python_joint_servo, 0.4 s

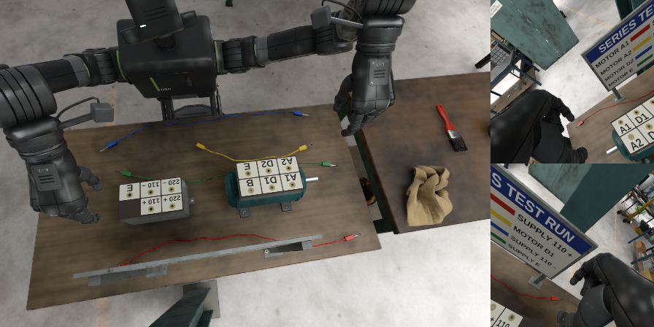R joints 145 25 -85 69 -90 97 -136, 582 -129 1158, 0 0 -100, 100 0 0, 28, tips 15 17 125, 15 76 126, 6 43 74, -10 40 66, -22 39 60. L joints 160 50 -91 66 96 -106 17, 491 379 1218, 0 0 -100, -100 0 0, 28, tips 15 -17 125, 15 -77 126, 6 -43 74, -10 -40 66, -21 -39 60. Torso joints 127. Base. Camera 721 114 1647, -34 11 -93, 15 99 6
right.servo_j([2.529, 0.429, -1.481, 1.202, -1.565, 1.694, -2.366])
right.gripper.move(0.028)
right.move_thumb(0.015, 0.017, 0.125)
right.move_index(0.015, 0.076, 0.126)
right.move_middle(0.006, 0.043, 0.074)
right.move_ring(-0.010, 0.040, 0.066)
right.move_little(-0.022, 0.039, 0.060)
left.servo_j([2.798, 0.870, -1.596, 1.160, 1.677, -1.858, 0.305])
left.gripper.move(0.028)
left.move_thumb(0.015, -0.017, 0.125)
left.move_index(0.015, -0.077, 0.126)
left.move_middle(0.006, -0.043, 0.074)
left.move_ring(-0.010, -0.040, 0.066)
left.move_little(-0.021, -0.039, 0.060)
torso.move(0.127)
base.move(0.000, 0.000, 0.000)

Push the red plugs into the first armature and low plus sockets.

right.servo_j([2.452, 0.510, -1.507, 1.303, -1.616, 1.618, -2.405])
right.gripper.move(0.015)
right.move_thumb(0.016, 0.030, 0.123)
right.move_index(0.016, 0.064, 0.124)
right.move_middle(0.006, 0.043, 0.073)
right.move_ring(-0.010, 0.040, 0.065)
right.move_little(-0.022, 0.039, 0.059)
left.servo_j([2.688, 0.934, -1.625, 1.252, 1.586, -1.747, 0.283])
left.gripper.move(0.015)
left.move_thumb(0.016, -0.029, 0.123)
left.move_index(0.016, -0.064, 0.124)
left.move_middle(0.006, -0.043, 0.073)
left.move_ring(-0.010, -0.040, 0.065)
left.move_little(-0.022, -0.039, 0.059)
